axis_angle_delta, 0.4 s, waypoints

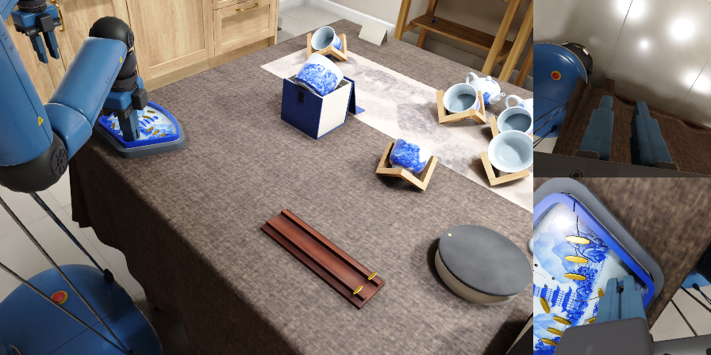R 344 10 814, -1 0 -100, -83 -57 0, 5. L 331 399 858, 0 0 -100, 98 21 0, 22. Base. Camera 22 -744 1383, 53 53 -66, 73 -68 4

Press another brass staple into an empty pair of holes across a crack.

right gripper: 2.0
left position: 0.0 0.0 0.0
